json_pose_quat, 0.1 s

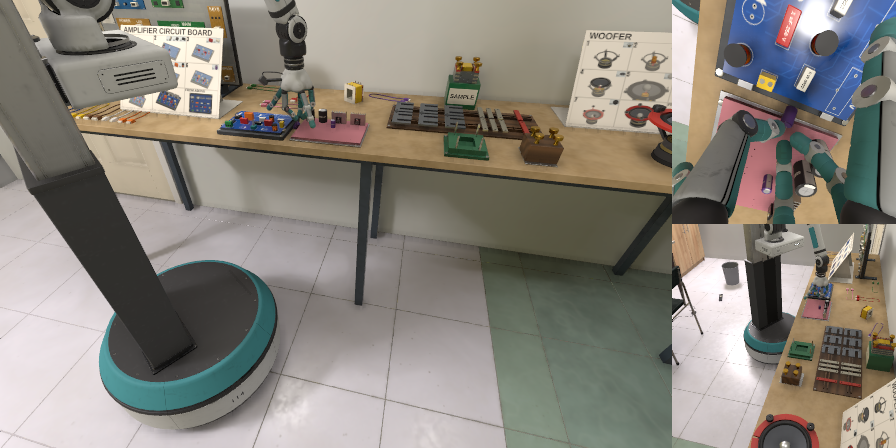R 542 -8 828, 0 0 -100, 100 6 0, 12, tips 0 -12 144, 109 -35 133, 9 12 144, -9 12 144, -111 -36 131. Base. Camera -81 -889 1239, 52 58 -63, 74 -67 -1
{"arm": {"position": [0.542, -0.008, 0.828], "rotation": [0.001, -0.686, -0.727, 0.001], "gripper": 0.012, "thumb": [0.000, -0.012, 0.144], "index": [0.109, -0.035, 0.133], "middle": [0.009, 0.012, 0.144], "ring": [-0.009, 0.012, 0.144], "little": [-0.111, -0.036, 0.131]}, "base": [0.000, 0.000, 0.000]}

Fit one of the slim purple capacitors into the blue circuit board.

{"arm": {"position": [0.541, -0.008, 0.828], "rotation": [0.001, -0.685, -0.729, 0.001], "gripper": 0.020, "thumb": [0.000, -0.018, 0.146], "index": [0.114, -0.036, 0.128], "middle": [0.011, 0.014, 0.146], "ring": [-0.011, 0.014, 0.146], "little": [-0.113, -0.036, 0.129]}}
